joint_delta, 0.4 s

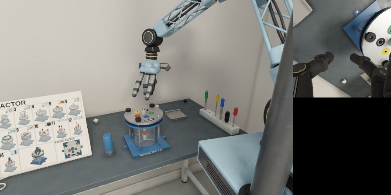R joints 11 32 50 104 -20 55 -103, 604 310 210, -7 11 -99, -85 51 12, 36, tips 0 -31 176, 30 114 166, 0 28 178, -30 125 157. Torso joints 452. Base. Camera -278 473 535, 92 -15 -37, -18 -98 -4

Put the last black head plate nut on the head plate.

R565543466479472462439501t500500501i500506495m500500500r500500501 B500500500
